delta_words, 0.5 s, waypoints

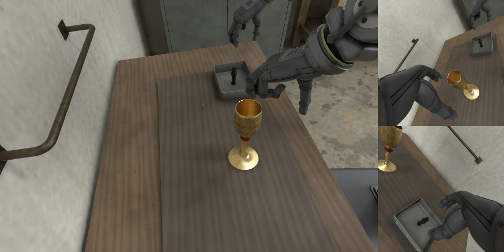R 133 395 697, 0 100 0, -95 0 -32, 52, tips 13 7 105, 20 72 106, 5 72 106, -8 34 55, -18 33 50. L 126 301 320, -1 100 -1, 80 0 -60, 76, tips 12 5 104, 20 -83 106, 5 -83 106, -8 -34 56, -18 -33 50. Camera 1316, -8 74 67, 99 10 0

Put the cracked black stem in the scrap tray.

R right 1 up 1 tipaway 0 open 2t500499500i500501500m500501500r500500500l500500500 L right 0 close 1t500499500i500501500m500500500r500500500l500500500
